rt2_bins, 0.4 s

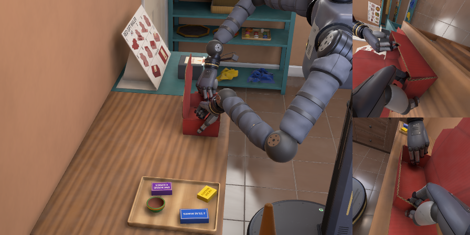R 461 -155 830, -16 1 -99, 37 93 -6, 0, tips 15 40 124, 24 51 124, 6 51 125, -10 43 56, -22 42 51. L 489 65 830, 53 10 -84, -5 100 9, 18, tips 16 -29 124, 24 -63 126, 5 -61 125, -10 -41 60, -21 -40 56. Base. Camera 361 1552 1763, 13 -85 -51, -99 -15 0

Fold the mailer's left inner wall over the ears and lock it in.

0 128 128 128 128 128 128 255 128 128 128 128 128 128 128 128 128 128 128 128 128 128 128 128 129 129 123 127 125 219 128 128 128 128 131 128 129 133 128 128 128 128 128 128 128 128 128 128
